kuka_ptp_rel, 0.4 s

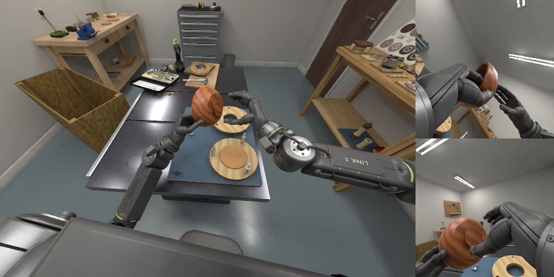R joints 74 52 -88 136 -23 -42 145, 460 9 255, 31 89 -32, 81 -7 59, 64, tips 13 2 105, 17 79 105, 3 79 105, -10 79 102, -23 77 91. L joints -7 16 -6 124 126 -27 -11, 432 91 220, 9 -93 36, -90 -23 -37, 0, tips 16 -34 103, 17 -48 105, 5 -44 103, -10 -42 101, -21 -45 91. Torso joints 723. Base. Camera 128 14 517, 62 12 -78, 18 -98 0

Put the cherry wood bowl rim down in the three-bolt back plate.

R: PTP_REL {A1 -1.35, A2 -5.44, A3 0.26, A4 -3.76, A5 -0.43, A6 -1.44, A7 -1.17}
R: GRIP(53.4)
R: SET_thumb({thumb_x 0.1, thumb_y -0.8, thumb_z -0.6})
R: SET_index({index_x -0.1, index_y -2.7, index_z -0.5})
R: SET_middle({middle_x 0.1, middle_y -4.9, middle_z 0.0})
R: SET_ring({ring_x 0.0, ring_y -2.4, ring_z 0.0})
R: SET_little({little_x 0.2, little_y -1.7, little_z 1.3})
L: PTP_REL {A1 -0.08, A2 -0.02, A3 0.06, A4 0.02, A5 0.04, A6 -0.07, A7 -0.04}
L: SET_little({little_x -0.3, little_y -1.8, little_z 0.4})
